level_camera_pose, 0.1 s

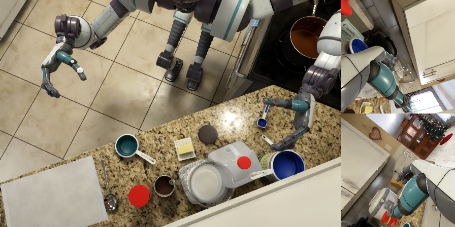R -368 849 302, 58 0 -82, -81 -9 -58, 87, tips 22 3 153, 33 109 155, 9 113 154. L 318 762 142, -97 -16 -21, -19 -11 98, 119, tips 21 14 152, 30 -130 154, 6 -130 154. Camera 1101, 0 98 22, 100 0 0
R408712325558500418419491442087t500500500i500500500m500500500 L579690285403484479481489598119t500500500i500500500m500500500

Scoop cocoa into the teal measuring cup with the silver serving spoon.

R412718311557512419419492442070t500510500i500490500m500489500 L580691285
